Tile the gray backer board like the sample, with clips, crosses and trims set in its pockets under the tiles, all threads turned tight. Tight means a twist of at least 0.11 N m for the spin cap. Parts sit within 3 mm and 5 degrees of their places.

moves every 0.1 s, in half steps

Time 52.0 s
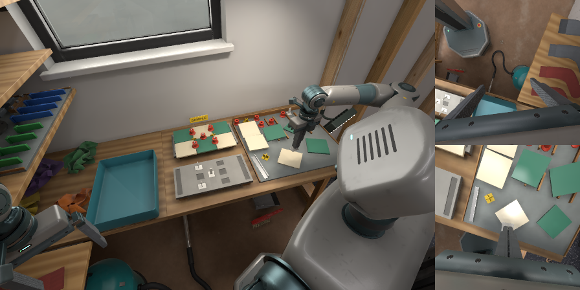C545 R578673414496600503591502541001e667616419 L408629284500600500424500435128e435562204

R355498460501510504500
R356498456501510504500
R357498451501510504500e322500573
R359498449501510504500e320496557
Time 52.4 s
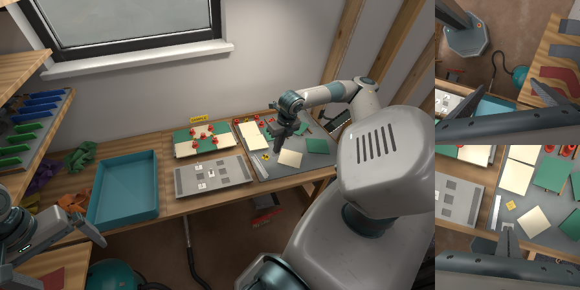C545 R557673409495600504593503536001e640616434 L408629284500600500424500435128e435562204

R360498447501510504500
R360498447501510506500
R360496447503510505500
R360496447501508506500
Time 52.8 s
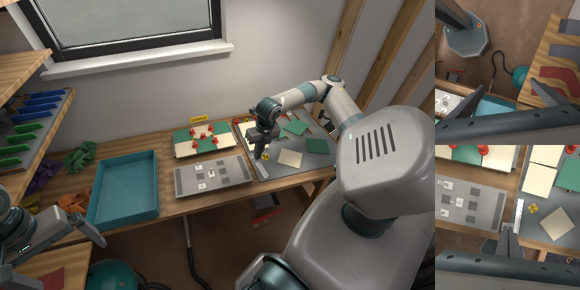C545 R532672399494600506595504530001e611615440 L408629284500600500424500435128e435562204

R360498447501508504500e328498495
R360498447501510504500e336492485
R362502446501510504500
R368510447501510506500
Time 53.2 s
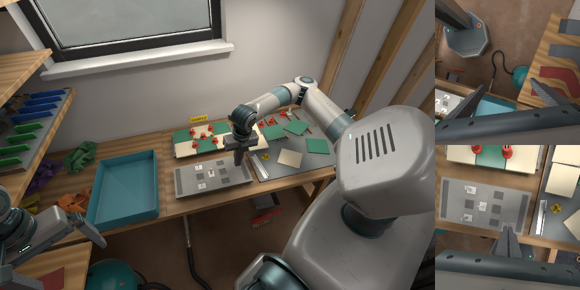C545 R509673391493600506597505525001e583614439 L407629284500600500424500435128e435562204

R396542459
R432572473501504504500
R469584489
R489572496
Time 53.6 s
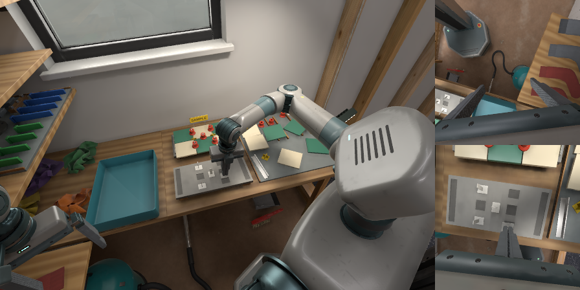C545 R497683386492599507597506523001e569620435 L407629284500600500424500435128e435562204

R500546500
hold
hold
hold
